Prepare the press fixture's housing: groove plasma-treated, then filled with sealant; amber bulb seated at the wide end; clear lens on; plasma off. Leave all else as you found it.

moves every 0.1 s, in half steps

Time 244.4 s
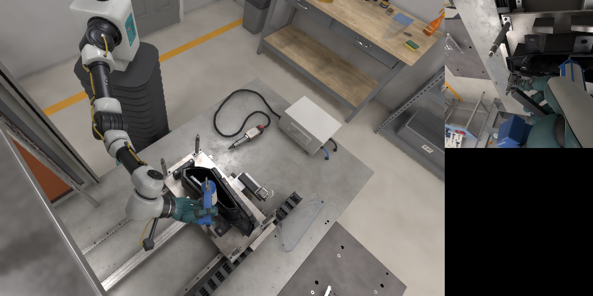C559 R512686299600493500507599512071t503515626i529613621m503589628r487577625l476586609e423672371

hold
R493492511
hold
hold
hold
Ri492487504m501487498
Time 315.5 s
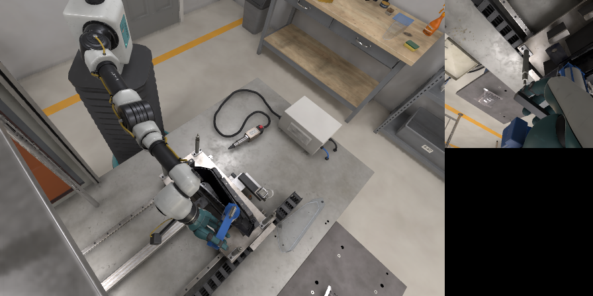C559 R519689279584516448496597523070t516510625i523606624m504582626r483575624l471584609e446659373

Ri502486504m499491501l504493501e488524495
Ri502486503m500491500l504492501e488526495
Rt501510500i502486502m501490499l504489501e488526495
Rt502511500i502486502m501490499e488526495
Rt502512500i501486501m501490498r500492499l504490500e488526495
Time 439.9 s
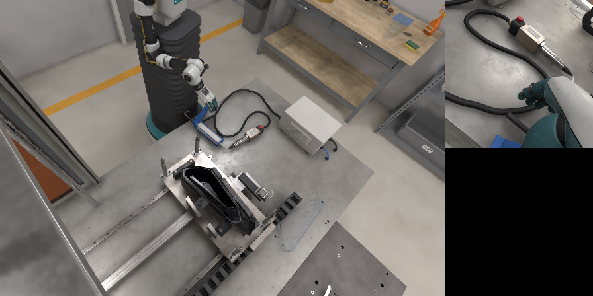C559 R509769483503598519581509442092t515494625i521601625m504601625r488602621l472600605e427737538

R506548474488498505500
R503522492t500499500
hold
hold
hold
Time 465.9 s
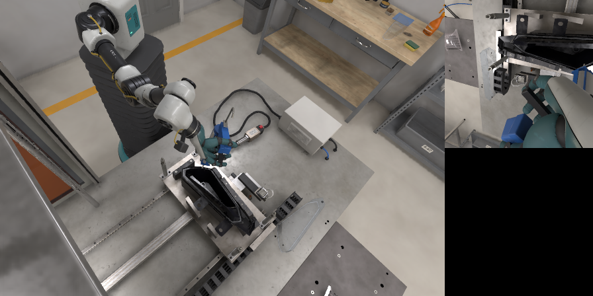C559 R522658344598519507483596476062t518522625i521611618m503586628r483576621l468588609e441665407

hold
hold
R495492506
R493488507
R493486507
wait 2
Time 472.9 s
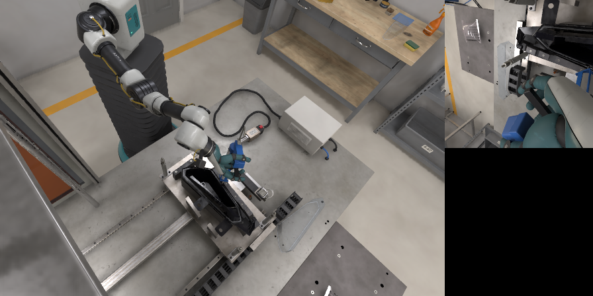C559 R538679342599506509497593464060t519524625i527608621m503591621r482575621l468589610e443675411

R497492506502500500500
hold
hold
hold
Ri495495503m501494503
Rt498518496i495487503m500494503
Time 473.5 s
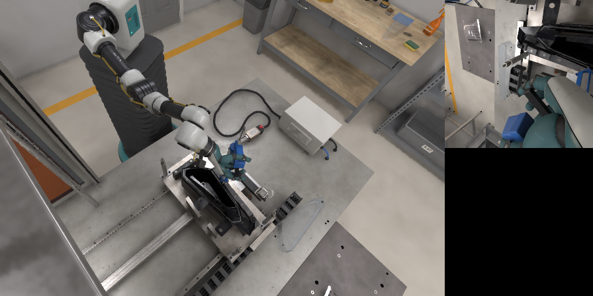C559 R538679342599506509498593464058t519524625i524606623m504588622r482575621l468589610e443675411

Ri497487503m499494503
Rt498519496i502486503m500490500
Rt499519495i504486501m500489499
Rt499520495i504486501m501489498
Ri504486500m500490499
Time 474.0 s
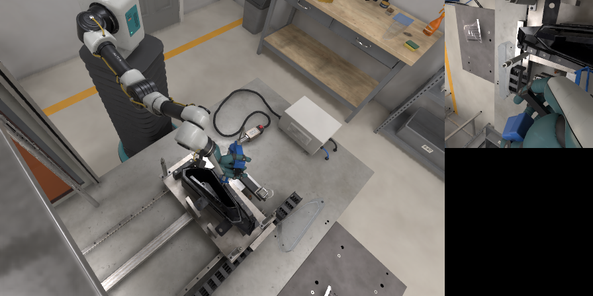C559 R538679342599506509498593464043t518524625i526589625m503575623r483574621l469588610e443675411

Ri502486500m500491499r502486497
Rt500520495i500487499m500491499l501496501
Rt501520495i499491500m501490498
hold
Rm501490497
Rm500490497
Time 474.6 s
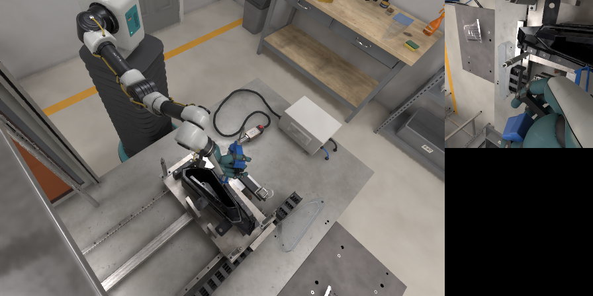C559 R538679342599506509498593464035t518524625i527581625m504567622r484571620l470586610e443675411

Ri501510500m500507499
Ri502513500
Ri502513499m502507499
Rt499519495i503513497m502508499
Ri504513497m502510501r502486497
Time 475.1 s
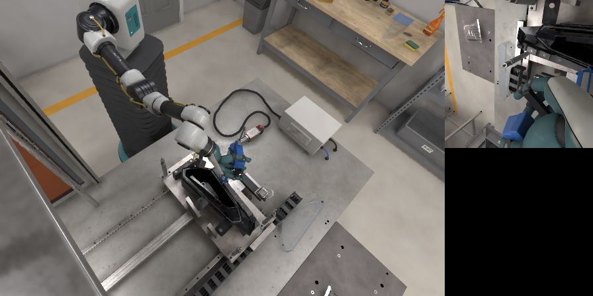C559 R538679342599506509498593464046t519525625i529596624m505575621r483574621l469587610e443675411

Ri504513496m500511501
Ri504511496m499511500l503497501
Rt498518496i501506498m498507500l504497501
hold
hold
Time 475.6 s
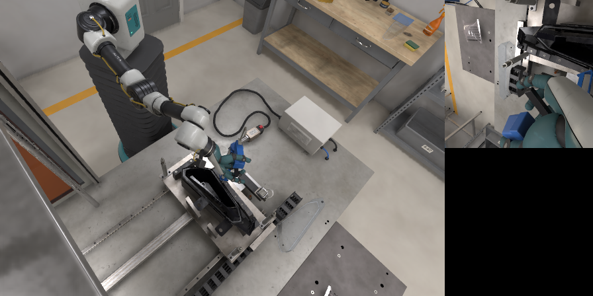C559 R538679342599506509498593464061t520526624i533614619m504590622r482575621l468589609e443675411

R488492517
R481490528502500500500
R475492536500500500500
R475490534
R482492524
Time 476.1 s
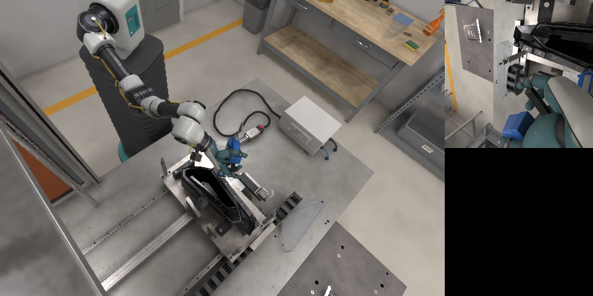C559 R535679347599506509498593463061t520526625i533614619m504590622r482575621l468589609e439684411

hold
hold
hold
hold
hold
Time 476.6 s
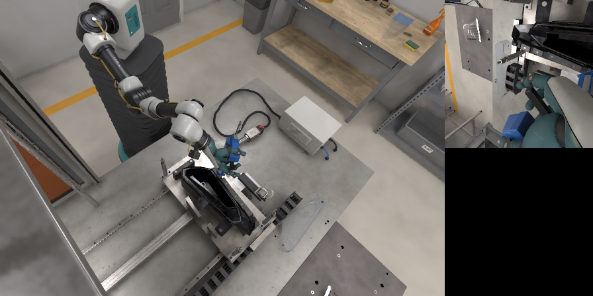C559 R534678348599505509498593463061t520526625i533614619m504590622r482575621l468589609e438686411

R496492502
hold
hold
hold
Ri491496503m500494503
Rt498518495i491488504
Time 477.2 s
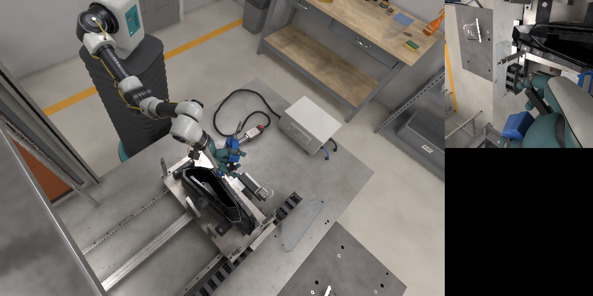C559 R534678348599506509498593463060t520526625i531613620m504589623r482575621l468589609e438685411

Rt498519495i491487504m499494503
Ri498487504m499488498
Rt499519495i501486503m500487497
Ri504486502m501488497
Rt499520495i503490502m501490499
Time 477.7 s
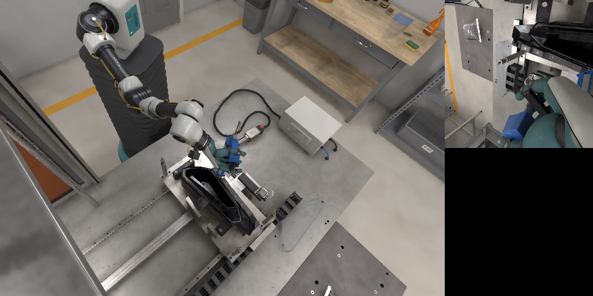C559 R534678348599505509498593463043t520526625i526595625m503573622r482573621l468588610e438685411

Ri502497501m500491499
Rt500521494i501500500l503496501
hold
hold
Ri500503500m500509500
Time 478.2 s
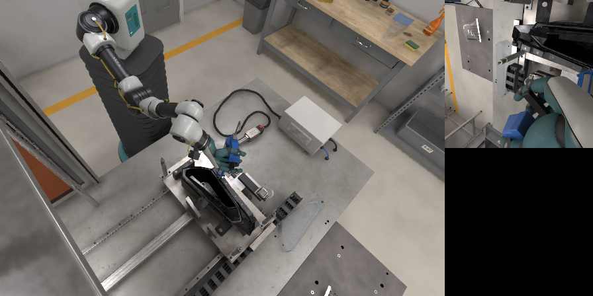C559 R534678348599505509498593463041t520527625i527594625m503571623r483572620l469587610e438685411

Ri501508499m501509500
Ri501509498m501509499
Ri502508498m500509500
Rt499519495i502504499m499510500r503485497
Ri502499501m499508500
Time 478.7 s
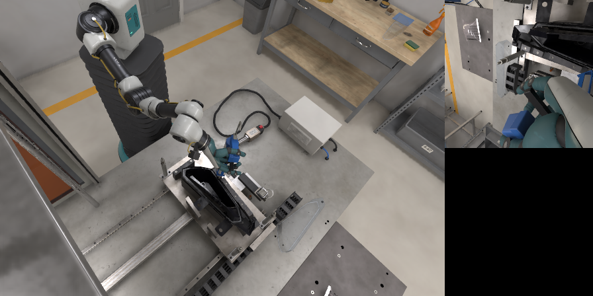C559 R534678348599505509498593463054t521527624i529608623m504586623r482574620l469588610e438685411

Rt498519495i502494503
hold
Ri499503499
Rt500520495i498508497
Ri497511495
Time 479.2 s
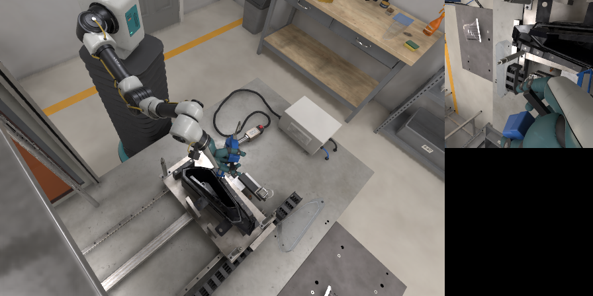C559 R534678348599505509498593463058t520527624i530609623m503590622r483573621l469588610e438685411

Ri497507497
Ri499502499
Ri501495503
Ri491502498
Ri492504497
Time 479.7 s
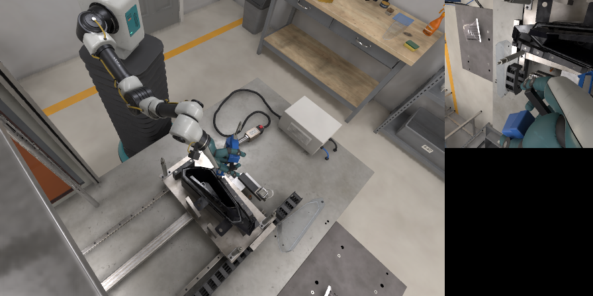C559 R534678348599505509498593463061t521528624i523618618m503590622r482574621l468588610e438685411

Ri492508495
Ri499502499
Ri502498501
Ri504497502
hold
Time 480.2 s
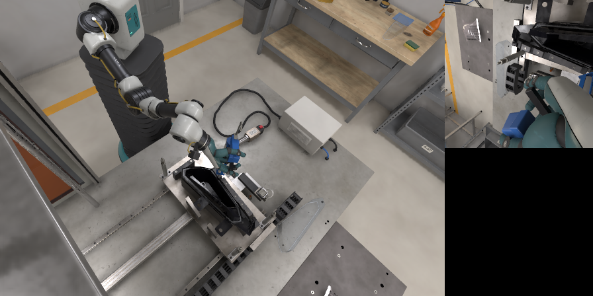C559 R534678348599506509498593463062t522528624i522621617m503590622r482575621l468588610e438685411

hold
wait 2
R489492513498500500500
R482492520494500497500
R482492520
hold
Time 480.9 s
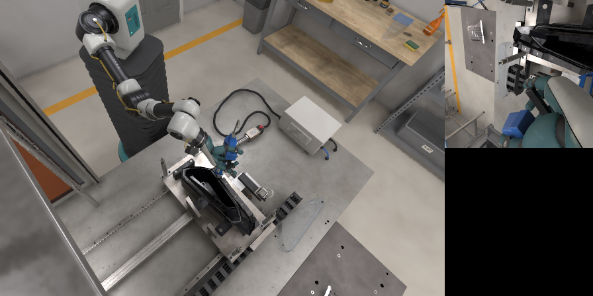C559 R532678350600504509500591459062t522529624i523621617m503590622r482575621l468588610e435690412

hold
hold
hold
hold
Ri499495503m501494503
Rt498519495i499487506m500494503
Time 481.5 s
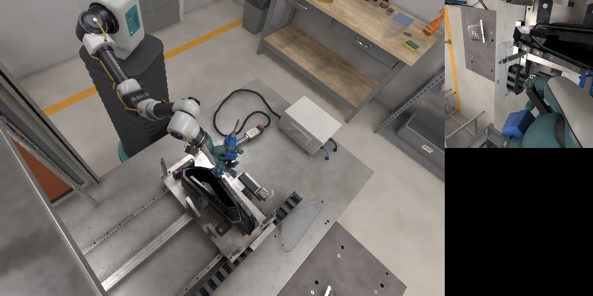C559 R532678350599504509500591459062t522529624i523621617m503590623r482575621l468588610e435690412

Ri500487506m500489500
Ri502487506m500487498
Ri505486504m500488497
Rt499520494i506486504m500489498
Rt500520494i504490503m500490498
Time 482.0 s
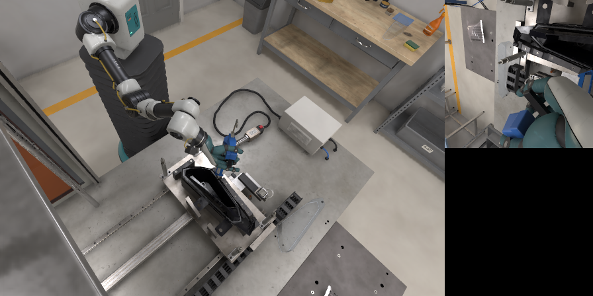C559 R532678350599504509500591459044t521528625i527602625m503572622r483573621l469588610e435690411

Rt501521494i503497501m500490498l503496501
Ri502497501m500490498
Ri501496501m501490498l502497501
hold
hold
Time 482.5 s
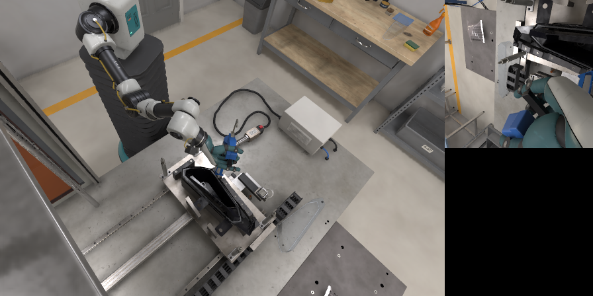C559 R532678350599504509500591459041t521528625i529599626m504568622r483571620l469586610e435690411

Ri502513496m500508500
Ri503513496
Ri504513495m500507499
Rt499521494i504508495m500508499
Ri504505497m500509500
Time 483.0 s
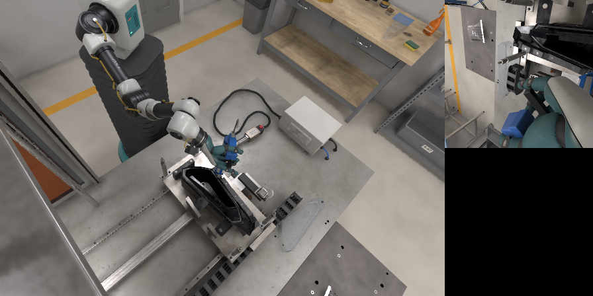C559 R532678350599504509500591459053t523528625i531615620m504576622r483572620l469587610e435690411

Rt498520494i504505496m499510500
Rt496518495i502504497m499509500r503484497l504497501
hold
hold
Ri496501500l502505498
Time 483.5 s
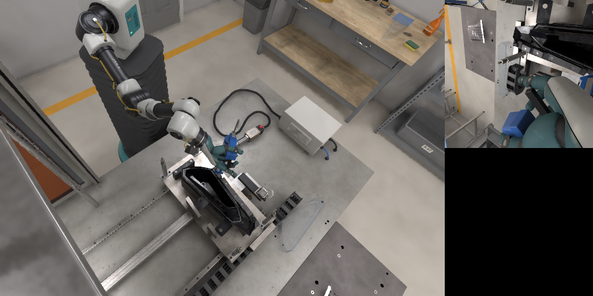C559 R532678350599504509500591459062t523529625i535621616m503590622r482573621l468587610e435690411

Ri494504498l500502499
Ri493506497
hold
Rt498519495i499501499l502501500
Ri501499500
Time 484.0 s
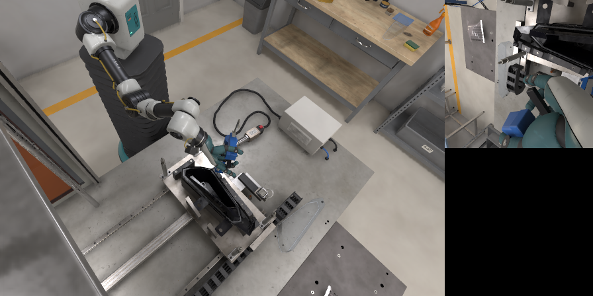C559 R532678350599504509500591459064t523530624i528627613m503590622r481574621l466589609e435690411

hold
hold
hold
R497478506
R499464506
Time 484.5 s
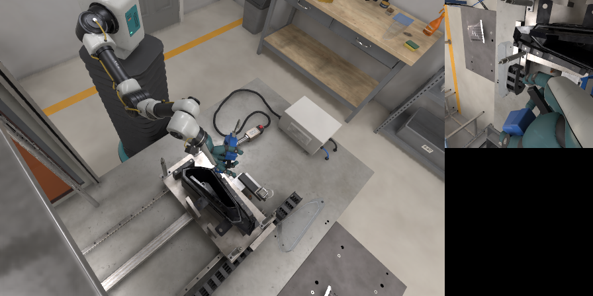C559 R532677350599504509500591459062t523531624i529625613m503590622r481576621l466590609e435690411

R501452506
R501456508
R499468508
R497482506
hold
